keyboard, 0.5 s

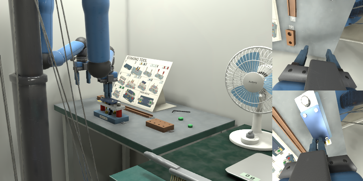R -149 399 1615, 0 100 0, -89 0 -46, 9. L -311 369 1812, 0 100 0, -77 0 -64, 63. Base. Camera 511, 0 23 97, 100 0 0

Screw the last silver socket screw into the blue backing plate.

R> e12 z15
